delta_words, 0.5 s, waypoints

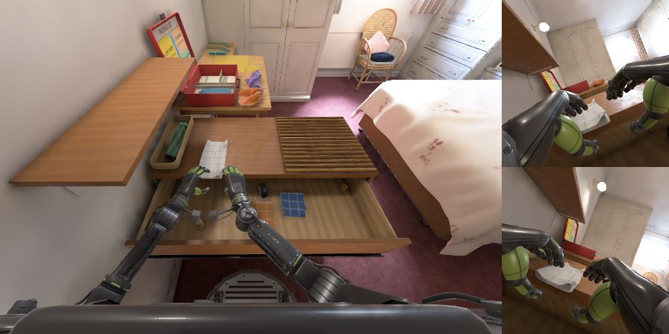R -108 589 418, -40 67 63, -1 -69 73, 63, tips 15 8 124, 21 86 125, 4 86 125, -12 87 121, -28 89 109. L -190 590 419, 39 67 63, 0 69 -73, 63, tips 15 -8 125, 21 -86 125, 4 -86 125, -12 -87 122, -27 -89 109. Base. Head 0 50. Camera 1308, 0 77 64, 100 0 0

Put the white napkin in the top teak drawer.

R left 37 down 9 away 16 tipaway 2 open 1t500500500i500500500m500500500r500499500l500499500 L left 39 down 9 away 16 tipaway 2t500500500i500500500m500500500r500500500l500501500 B500500500 E499500
